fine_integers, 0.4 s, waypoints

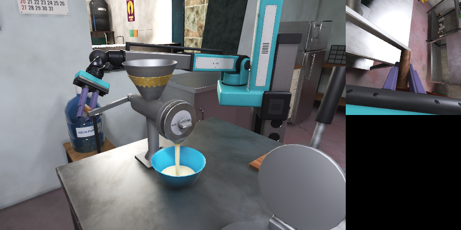R 678 761 150, -4 71 -70, 59 59 56, 25. Camera 242 1463 445, 14 -92 -36, -99 -14 -1
67755,76090,14956,-8022,-25449,-10396,2501

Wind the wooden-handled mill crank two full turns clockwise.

64596,72875,5517,-7988,-25506,-10388,1538
